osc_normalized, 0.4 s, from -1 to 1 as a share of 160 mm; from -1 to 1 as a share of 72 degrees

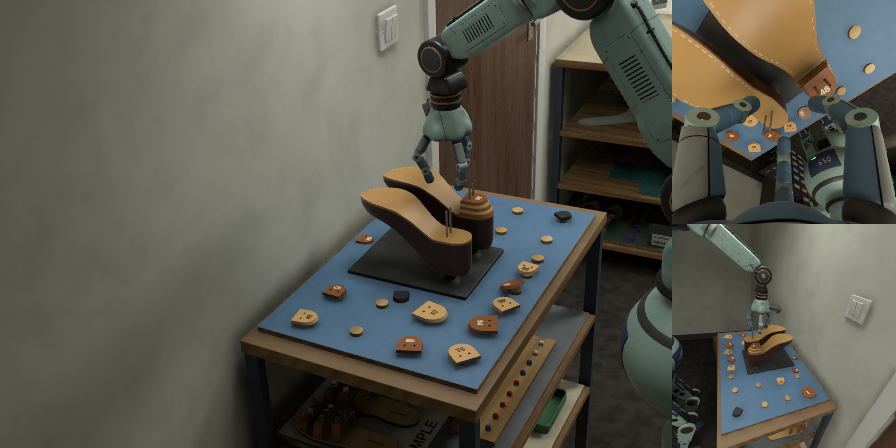R 488 -118 226, -3 0 -100, -94 -33 3, 62, tips 0 -39 147, 34 20 147, -34 19 147. Base. Camera -193 1382 1001, 48 -75 -47, -86 -50 -7

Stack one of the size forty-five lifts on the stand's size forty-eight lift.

[0.347, 0.605, 0.009, 0.012, -0.011, 0.501, 0.12, 0.000, 0.000, 0.000, 0.000, 0.000, 0.000, 0.000, 0.000, 0.000, 0.000, 0.000, 0.000]
